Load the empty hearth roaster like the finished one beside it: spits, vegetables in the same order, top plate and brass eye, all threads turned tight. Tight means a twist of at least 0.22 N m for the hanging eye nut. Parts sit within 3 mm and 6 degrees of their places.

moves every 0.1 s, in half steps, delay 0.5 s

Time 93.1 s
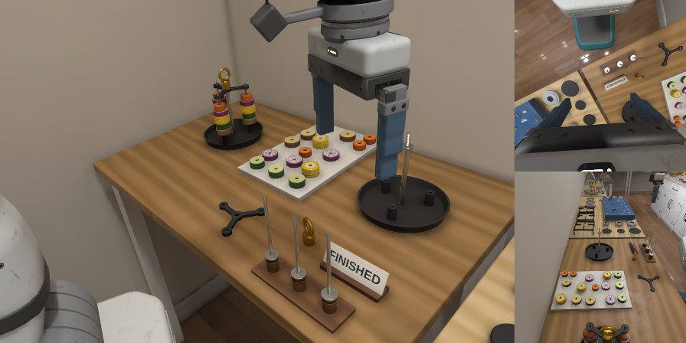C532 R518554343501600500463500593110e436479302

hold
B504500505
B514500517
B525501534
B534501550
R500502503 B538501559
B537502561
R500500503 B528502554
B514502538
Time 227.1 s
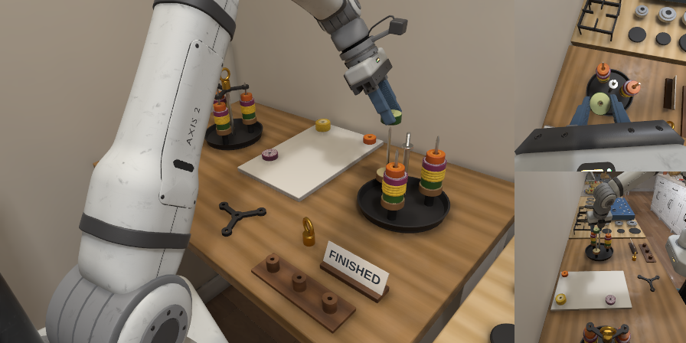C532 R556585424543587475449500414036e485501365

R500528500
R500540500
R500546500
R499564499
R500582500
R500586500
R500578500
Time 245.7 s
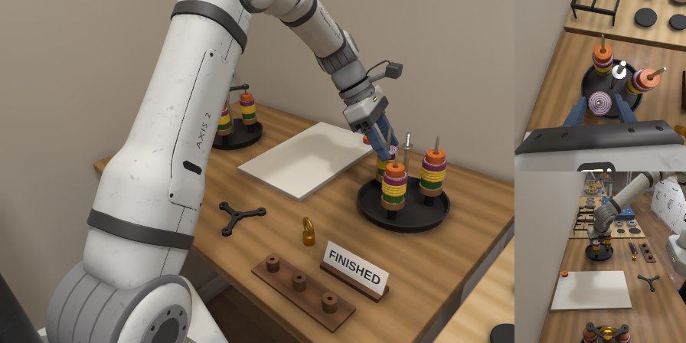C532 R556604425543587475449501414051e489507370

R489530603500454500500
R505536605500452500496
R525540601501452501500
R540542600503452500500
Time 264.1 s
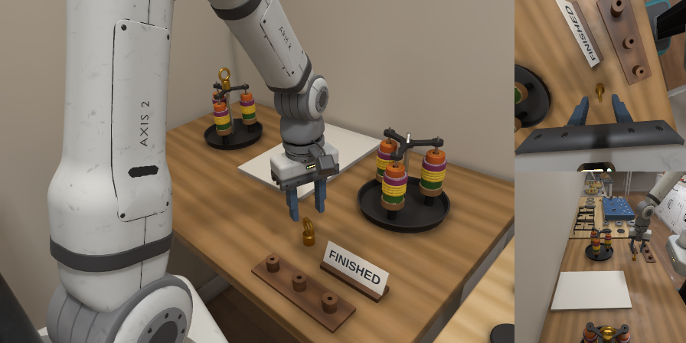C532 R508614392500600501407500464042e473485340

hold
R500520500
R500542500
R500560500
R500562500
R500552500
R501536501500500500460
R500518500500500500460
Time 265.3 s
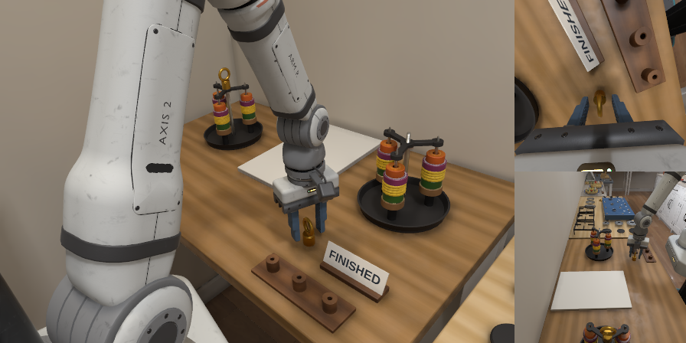C532 R508627392500600501407500464042e479490349

hold
hold
hold
hold
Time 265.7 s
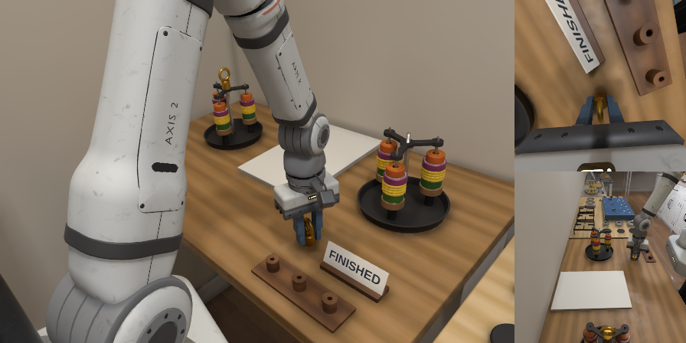C532 R508630392500600501407500464024e481492351

R500478500
R504454501500498500500
R523426508500492500500
R544408517500482500500
R560400527500470500500
R567400528500462500500
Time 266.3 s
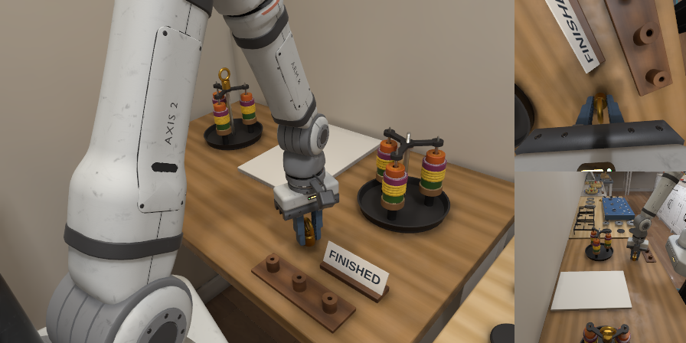C532 R508630392500600501407501464023e481492351

R573402531500456500500
R577404532500454500500
R581412536499454499500
R588422538499454499500
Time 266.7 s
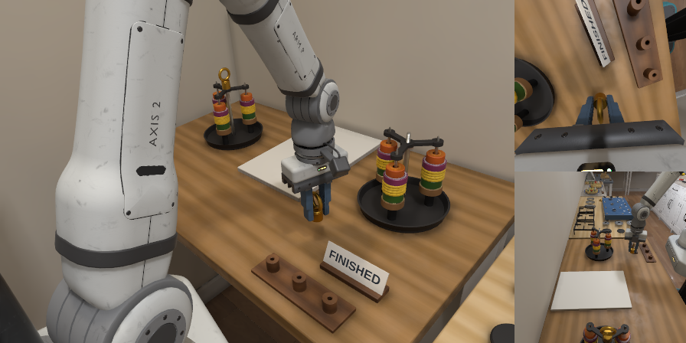C532 R516611395500600501412501453023e476487341

R596434542500454500500
R601446542500458500500
R596466539500466500500
R583488535501476499500
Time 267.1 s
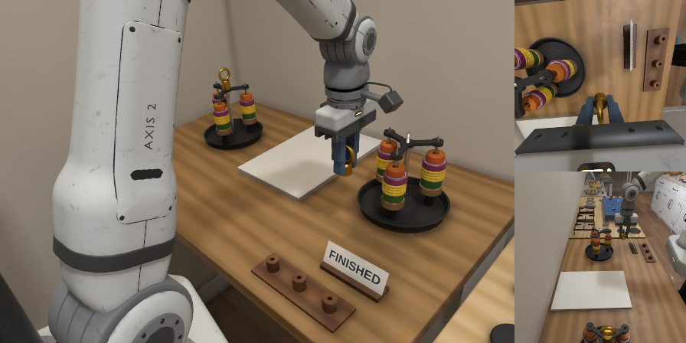C532 R529593400500600501428501430023e477486339

R559508526501488499500
R533518515501494499500
R511514505
hold
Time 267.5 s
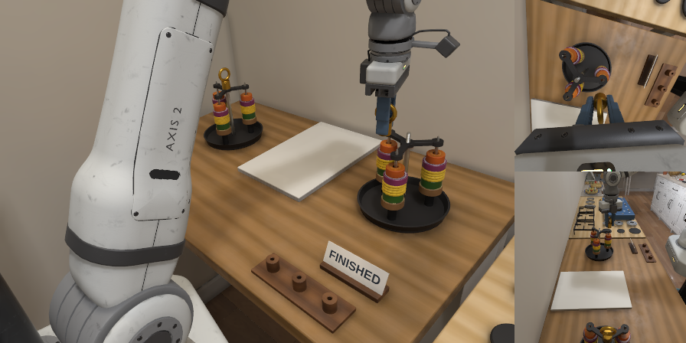C532 R549580408500600500453500412023e486491345

hold
hold
hold
hold
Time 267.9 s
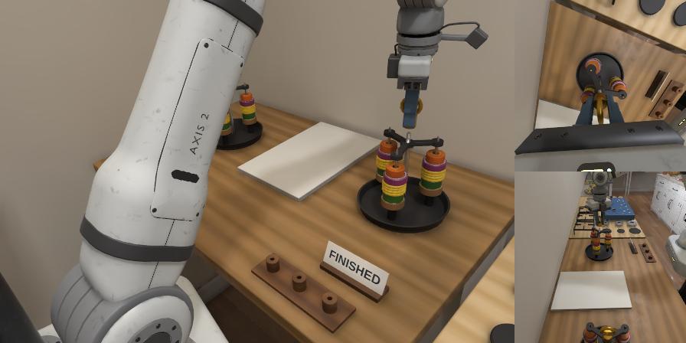C532 R560582413500600501461501408023e495497351

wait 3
R500502500
R500506500
R500508500
R499508499
R499508499
R499510499
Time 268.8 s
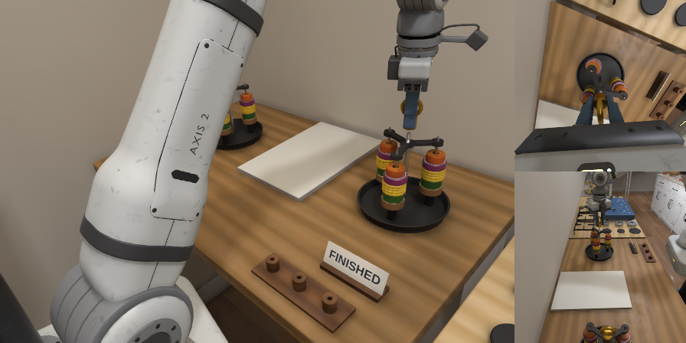C532 R560582413500600501461501408023e495497351

R500510500
R500510500
R500508500
R500508500
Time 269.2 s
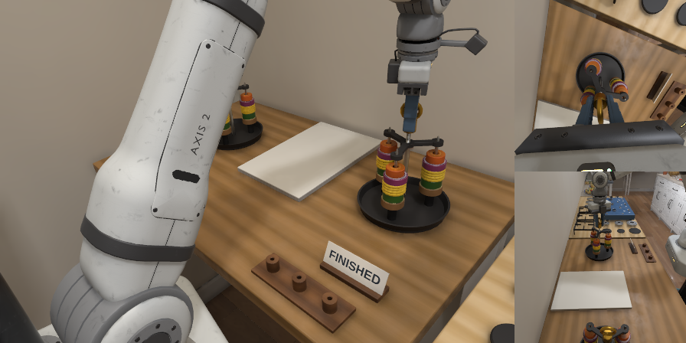C532 R560584413500600501461501408023e495498351

R500508500
R499510499
hold
R500502500
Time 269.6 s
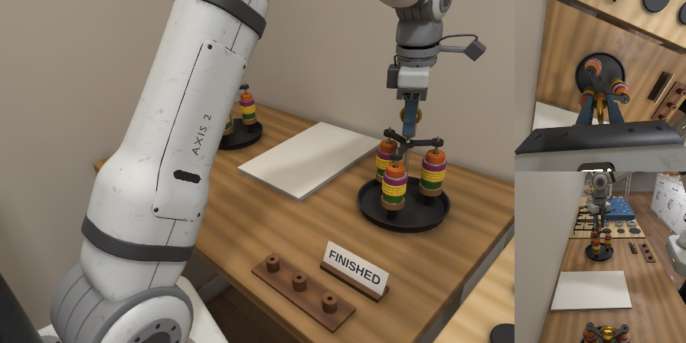C532 R560587413500600501461501408023e496498351

hold
hold
R500502500500528500500
R500502500500558500500
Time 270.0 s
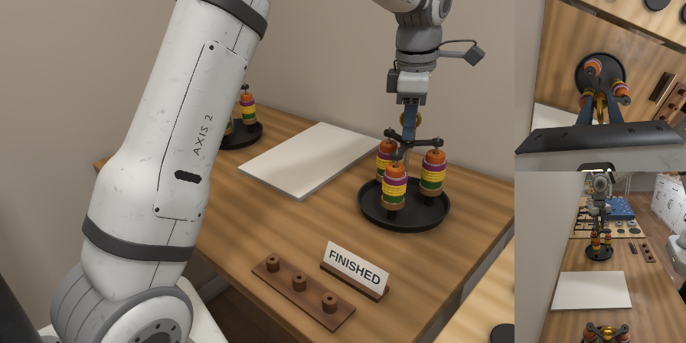C532 R560589413500600501461501408023e496498352

R500502500500584500500
R500502500500600500500
R500502500500610500500
R500502500500612500500
R500502500500612500500
R500502500500612500500
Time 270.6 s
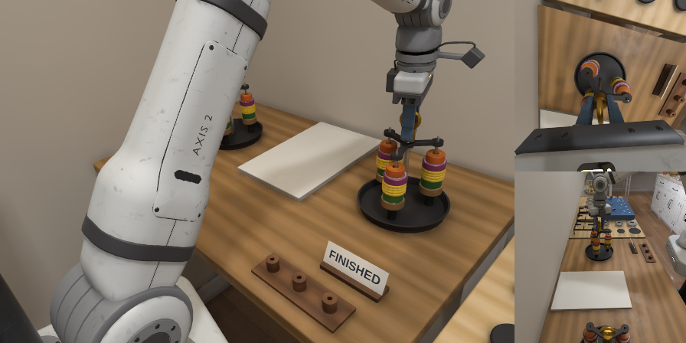C532 R560589413500600501445501417023e496498352

R500502500500612500500
R500502500500612500500
R500502500500612500500
R500502500500612500500
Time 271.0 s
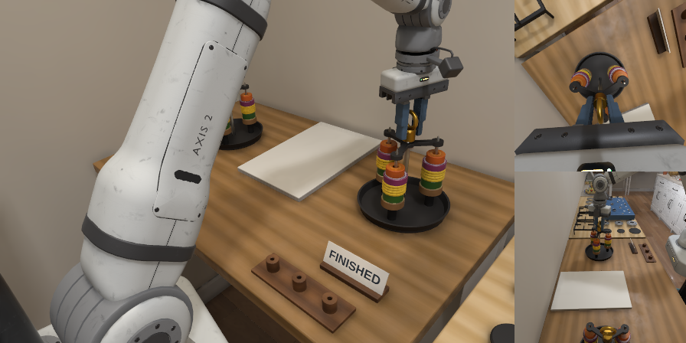C532 R560589413500600501403501475023e496498352

R500502500500612500500
R500502500500612500500
R500502500500612500500
R501502499500612500500
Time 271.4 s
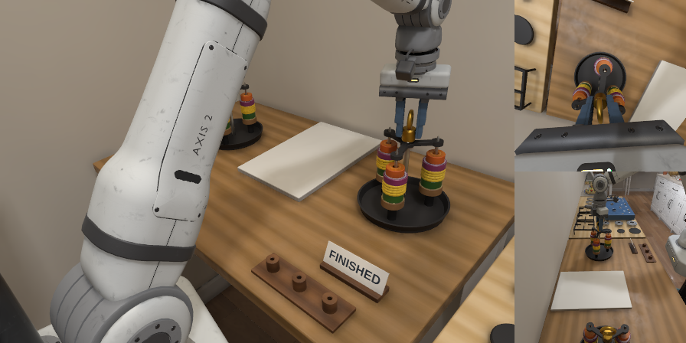C532 R560589413501600501414500551023e496498352

R500502500500612500500
R499502499500610500500
R499502499500610500500
R499502499500612500500
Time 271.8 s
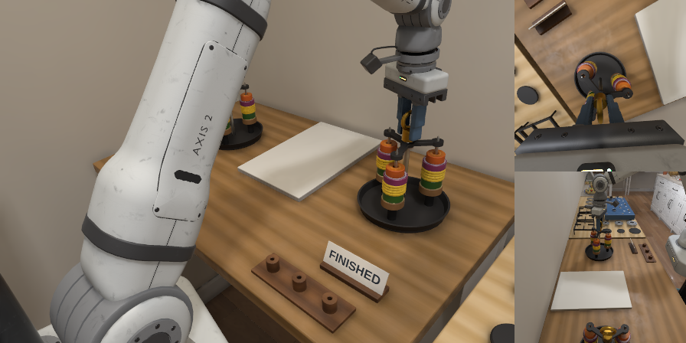C532 R560589413501600501475500597023e496498352

R499502499500612500500
R499502499500612500500
R499502499500610500500
R499502499500608500500
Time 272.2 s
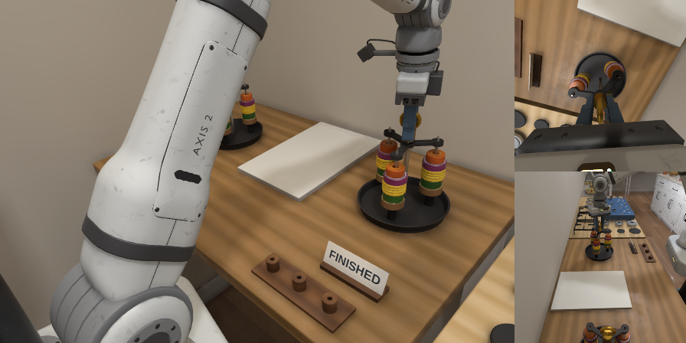C532 R560589413501600500559499581023e496498352

R499502499500594500500
R499502499500578500500
R499502499500554500500
R499502499500534500528
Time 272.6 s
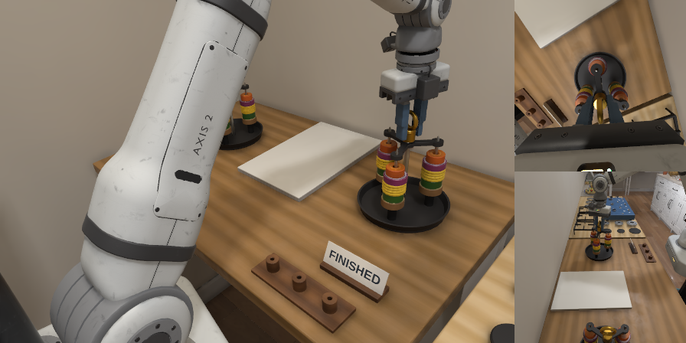C532 R560589413500600500597500525023e496498352

R499502499500520500500
hold
R500500500500504500500
hold
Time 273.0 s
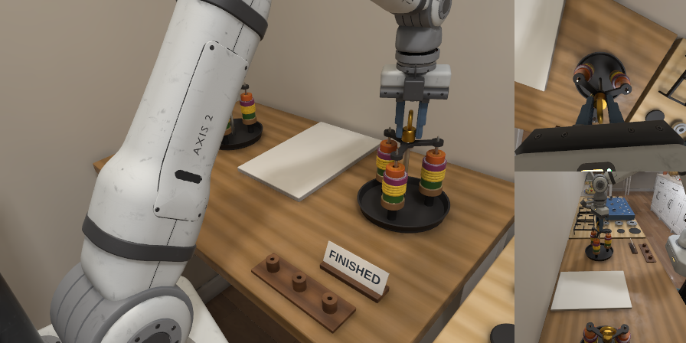C532 R560589413500600500592500460023e496499352

hold
hold
hold
hold
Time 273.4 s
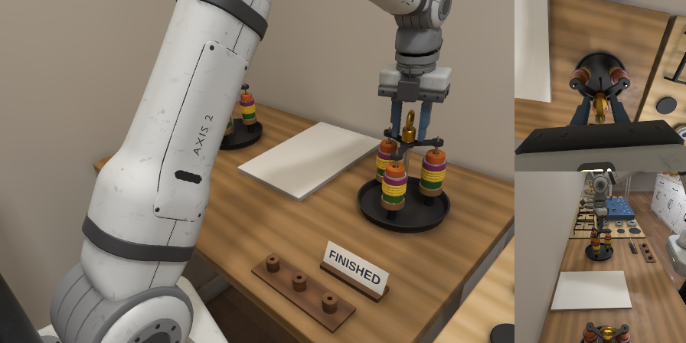C532 R560589412500600500583500444041e496499352

R500498500500472500500
R500498500500442500500
R500496500500414500500
R500496500500398500500
R500494500500388500500
R500496500500386500500
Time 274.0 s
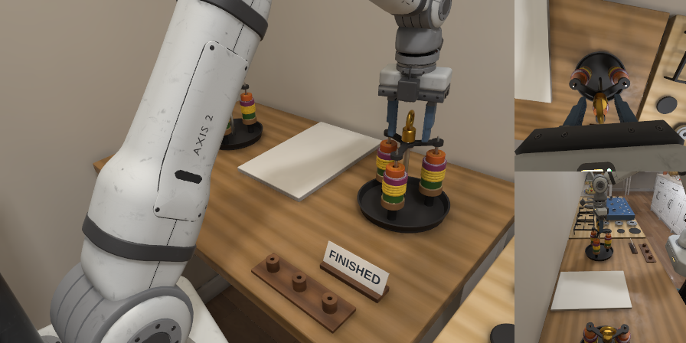C532 R560589412500600500583500445051e496499352

R500496500500386500500
R500496500500386500500
R500494500500384500500
R500494500500384500500
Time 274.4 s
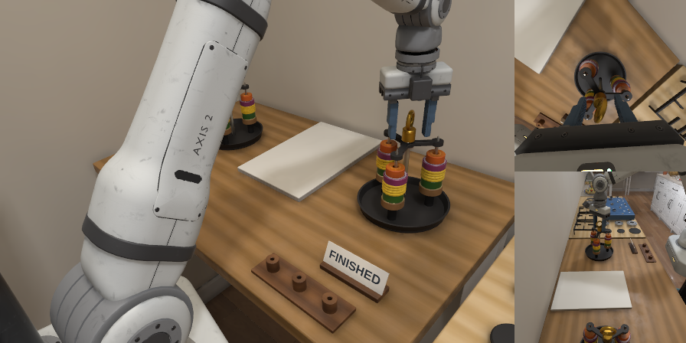C532 R560589413500600500600500505051e496498352

R500496500500386500500
R500496500500386500500
R500496500500386500500
R499494501500386500500
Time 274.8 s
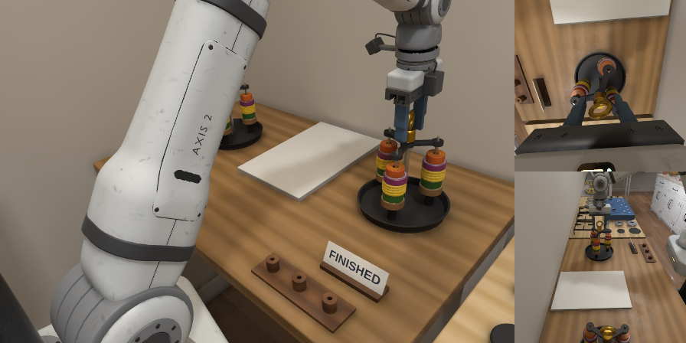C532 R560588413501600500557499582051e496498352

R499496501500386500500
R500496500500386500500
R500496500500386500500
R500494500500386500500
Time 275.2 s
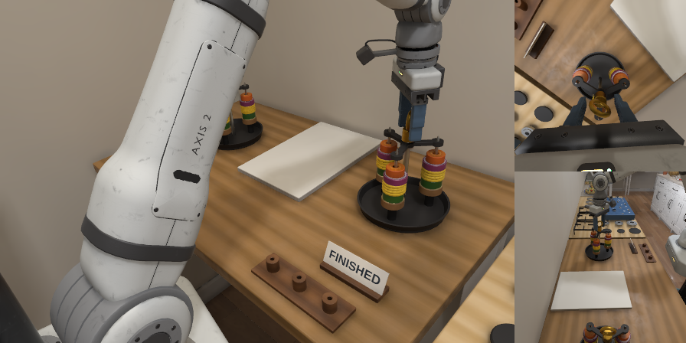C532 R560587413501600501480499598051e495498351

R500496500500386500500
R500496500500386500500
R500496500500384500500
R500494500500384500500
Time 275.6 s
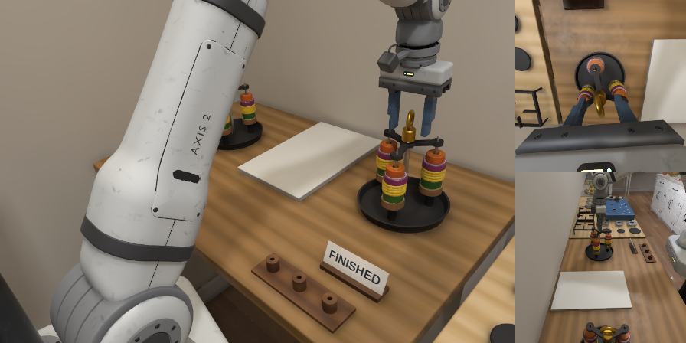C532 R560586413501600501421500561051e495498351

R500496500500386500500
R500496500500386500500
R500496500501386499500
R500496500501386499500
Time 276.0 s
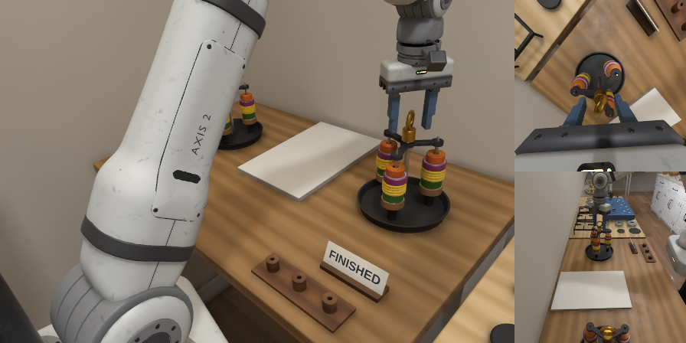C532 R560585413500600501401500485051e495498351

R499496499500386500500
R500496500500388500460
R500496500500406500460
R500496500500432500460
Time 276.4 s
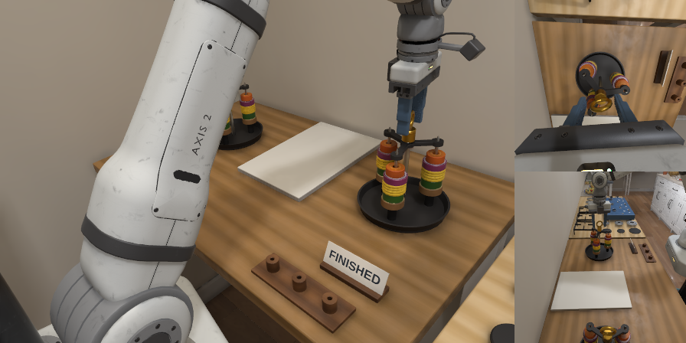C532 R560584413500600501443500418051e496498351

R500498500500462500460
hold
hold
hold
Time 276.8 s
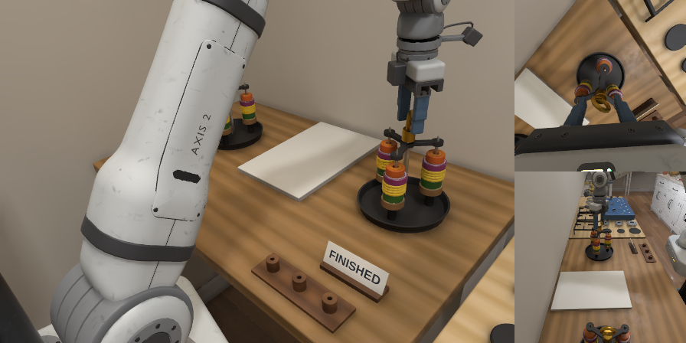C532 R560584413500600501525501403041e495498351

hold
hold
R499500501500528500500
R499500501500558500500
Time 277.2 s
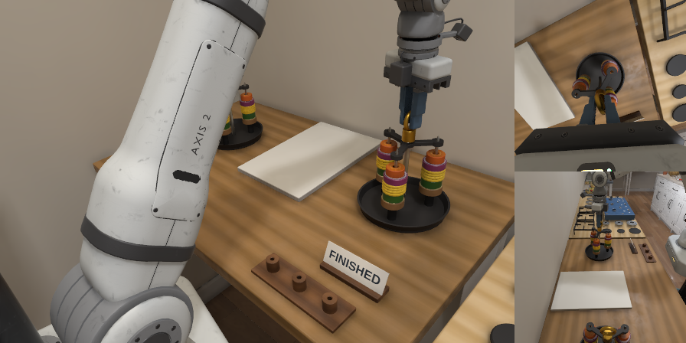C532 R560583413500600500541500409011e495498351

R499500501500590500500
R499500501500610500500
R497500503500620500500
R497500503500622500500
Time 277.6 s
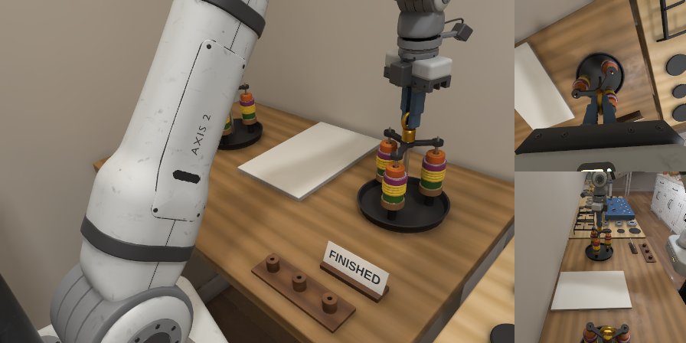C532 R560583413500600500540500408008e495498351

R499500504500622500500
R499500504500622500500
R499500504500624500500
R499500504500624500500
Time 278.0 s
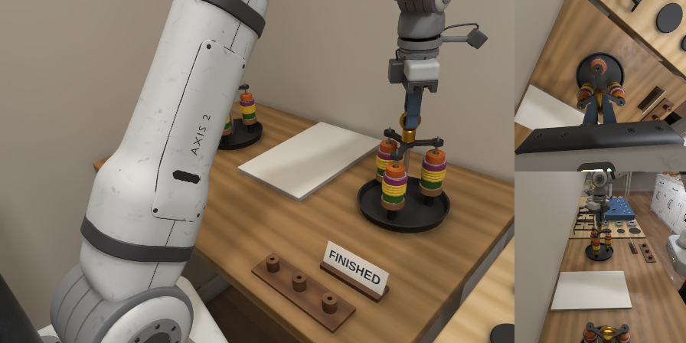C532 R560583413500600501466501406008e495498351

R499500504500622500500
R500500506500622500500
R502500504500624500500
R502500504500624500500
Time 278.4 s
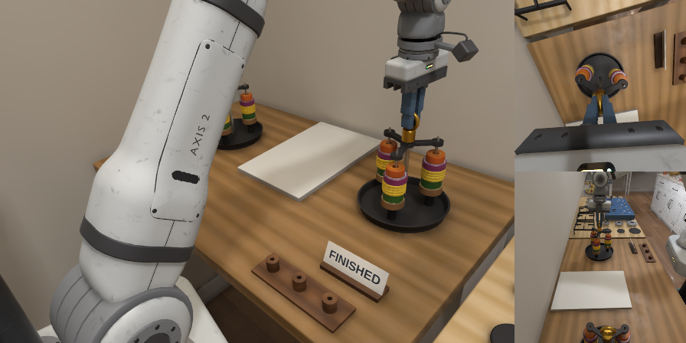C532 R560583412500600501411500454008e495498351

R502500504500622500500
R502500504500622500500
R502500504500624500500
R503500503500624500500
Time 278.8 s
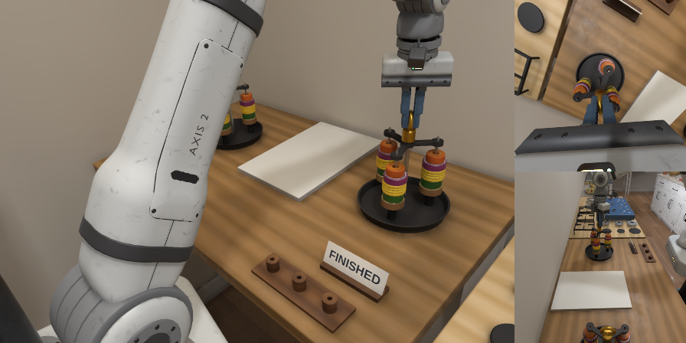C532 R560583412500600501407500537008e495497351

R503500503500622500500
R503500503500622500500
R501500501500624500500
R501500501500624500500
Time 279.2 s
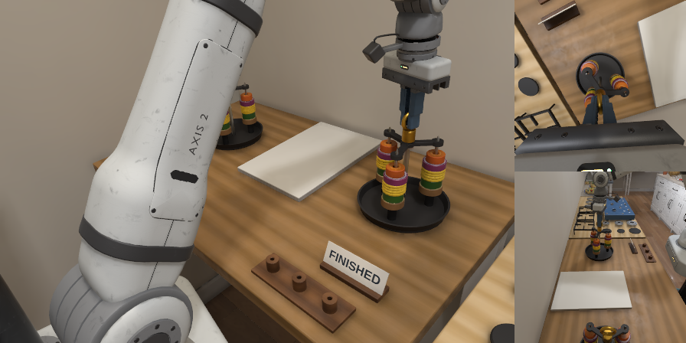C532 R560584413501600501467500594008e495497351

R501500501500622500500
R501500501500622500500
R501500501500622500500
R500500500500618500500
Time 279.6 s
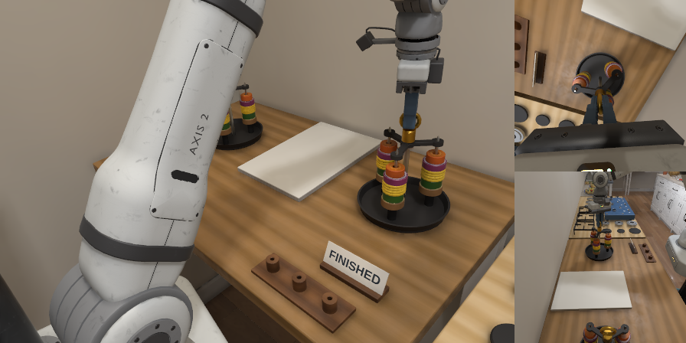C532 R560584413501600500558499581008e495498351

R500500500500600500500
R500500500500578500500
R500500500500554500500
R500500500500534500540
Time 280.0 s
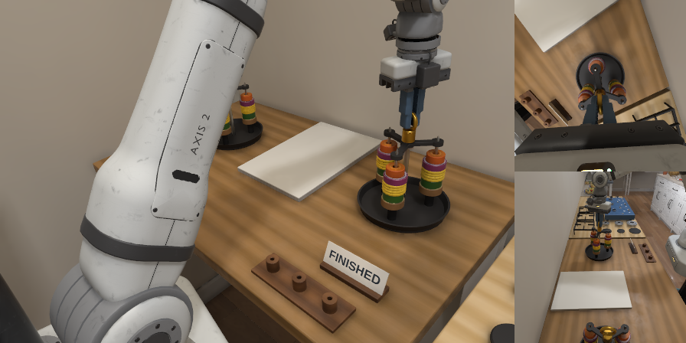C532 R560584413500600500598500519008e495498351

R499500501500518500540
R499500501500510500540
R500500500500504500536
hold
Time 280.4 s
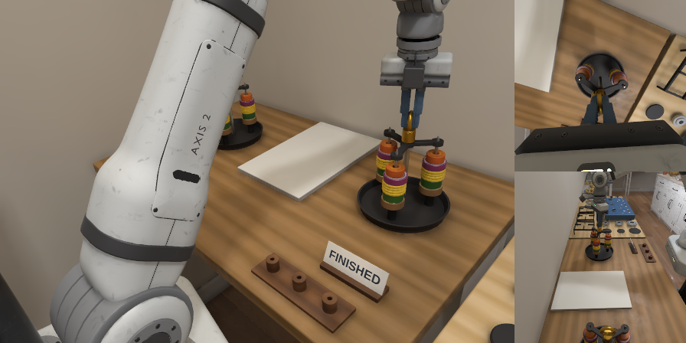C532 R560584413500600500589500455008e495498351

hold
hold
hold
hold
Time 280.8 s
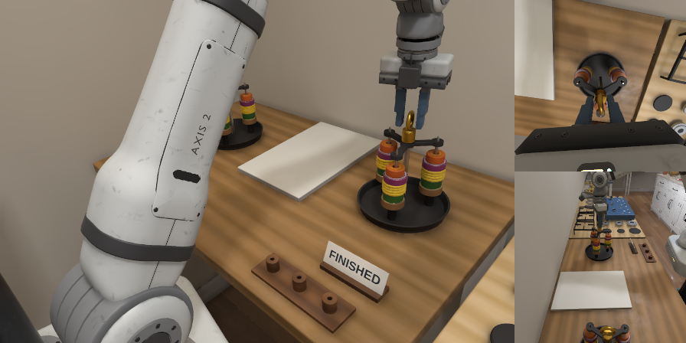C532 R560584413500600500583500444030e495498352

R500498500500472500500
R500498500500442500500
R499500499500414500500
R499500499500398500500
R500500500500388500500
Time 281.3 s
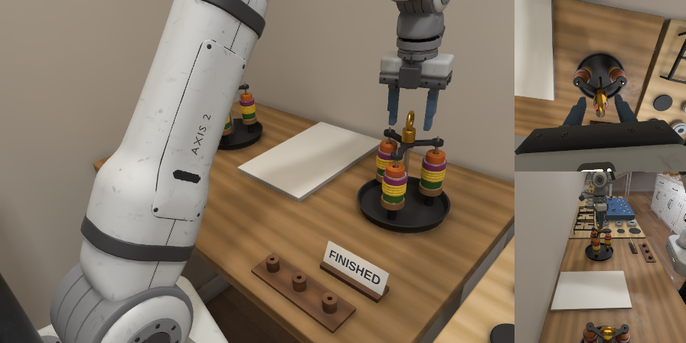C532 R560584413500600500583500444052e495498351

R500498500500384500500
R500500500500384500500
R499500499500384500500
R499500499500386500500
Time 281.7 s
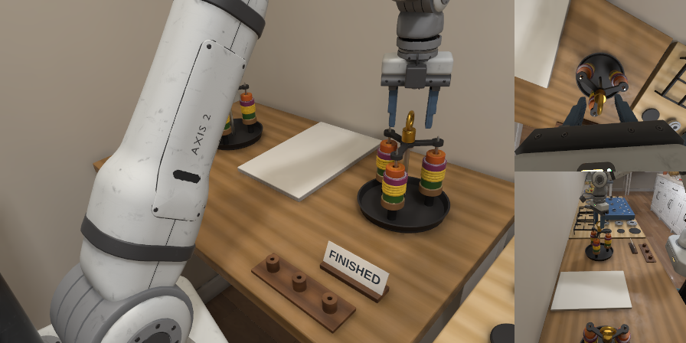C532 R560584413500600500597500476052e495498351

R500498500500386500500
R500498500500386500500
R500500500499384501500
R500500500499384501500
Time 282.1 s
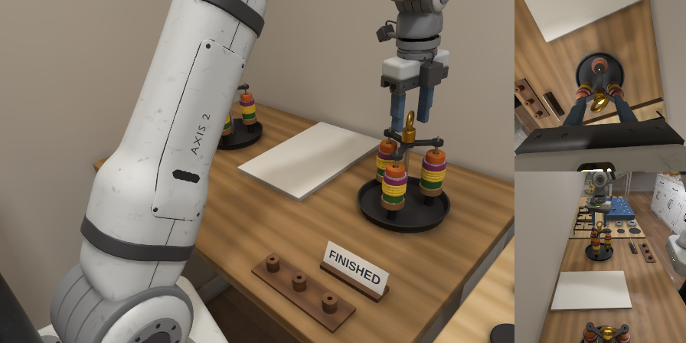C532 R560584413501600500584499554052e495498351

R500500500500384500500
R499498499500386500500
R499498499500386500500
R500500500500384500500
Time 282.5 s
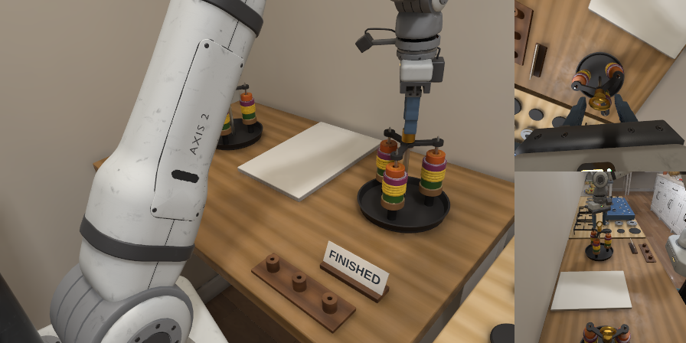C532 R560583413501600501519499598052e495497351

R500500500500384500500
R499500499500386500500
R499498499500386500500
R500500500500384500500
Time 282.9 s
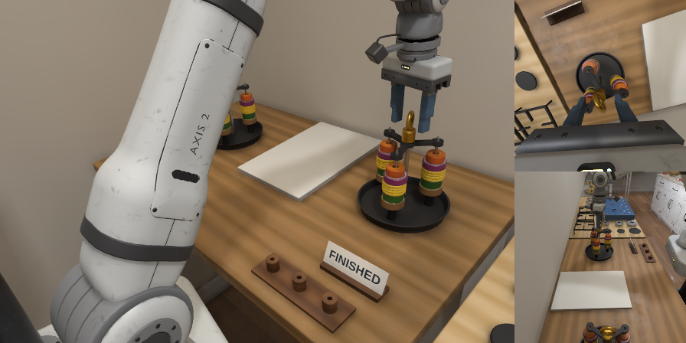C532 R560584413501600501441500581052e495497351

R500498500500384500500
R500500500500386500500
R500498500500386500500
R500500497500384500500
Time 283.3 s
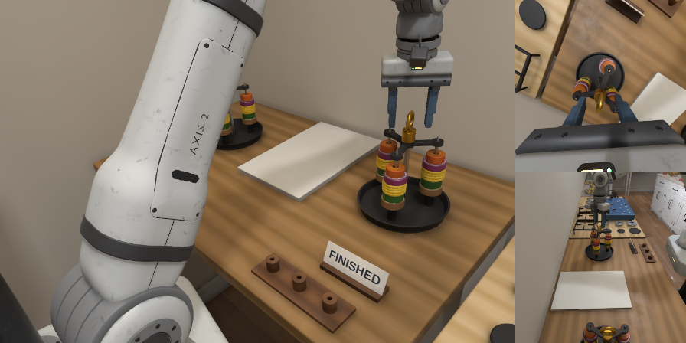C532 R560583413501600501401500513052e495497351

R499500499500384500500
R499500499500386500500
R500498500500388500460
R500500500500406500460
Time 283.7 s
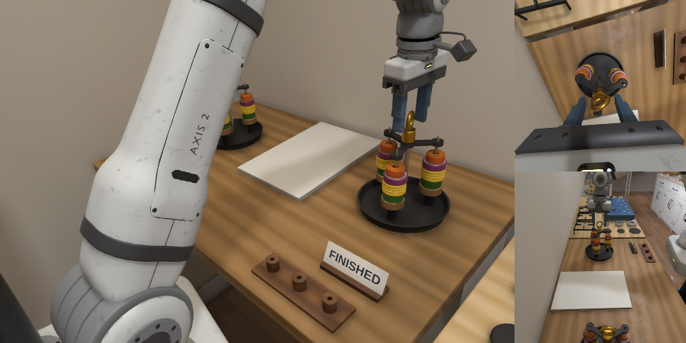C532 R560583413500600501423501437052e495497351

R500500500500430500460
R500500500500462500460
R500498500500486500462
hold
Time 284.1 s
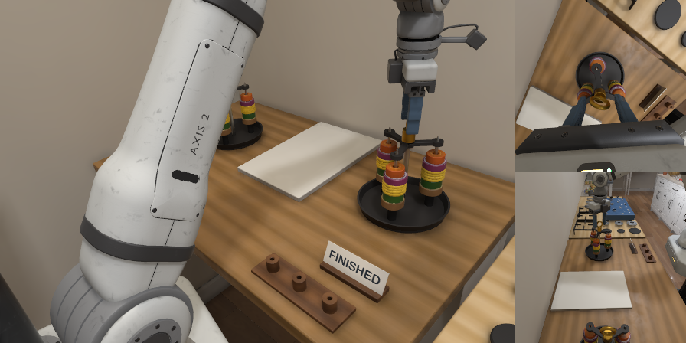C532 R559583413500600501493501400052e495497351

hold
R500500500
hold
hold
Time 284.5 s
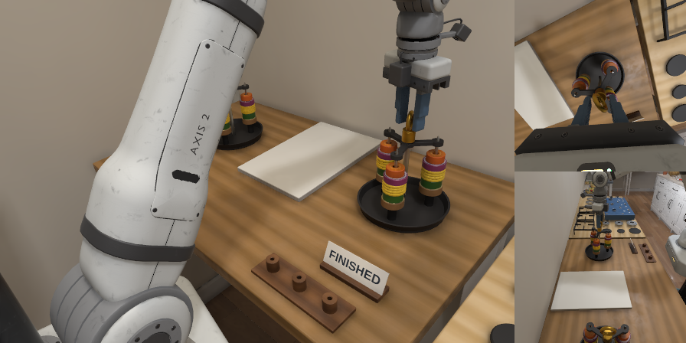C532 R560583413500600500543500410028e495498351

R500500500500528500500
R500500500500558500500
R500500500500584500500
R500500500500600500500
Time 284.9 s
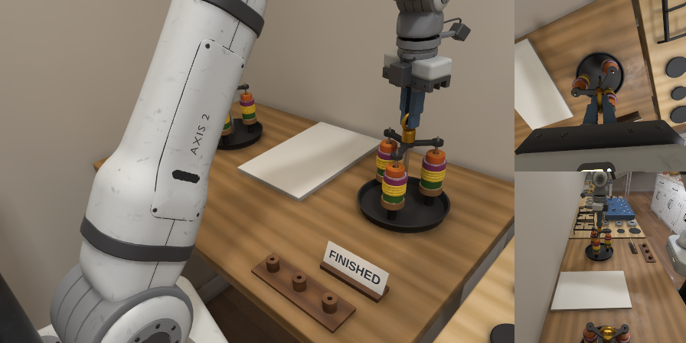C532 R560583413500600500544500410008e495498351

R500500500500610500500
R500500500500612500500
R500500500500612500500
R500500500500612500500
